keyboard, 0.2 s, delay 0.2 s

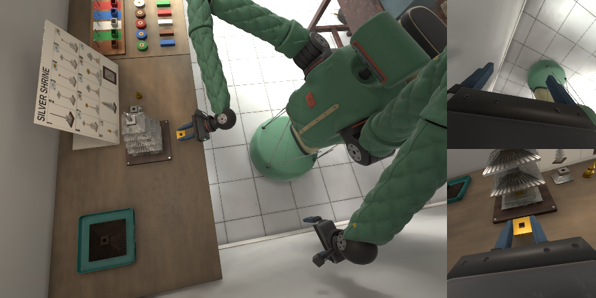R -111 821 322, -87 47 -15, -17 0 98, 35. L 393 749 -81, 0 100 0, -38 0 93, 110. Base. Camera 880, 8 95 30, 100 -9 0

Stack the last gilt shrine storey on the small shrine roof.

R> a8 r43 s4 x10
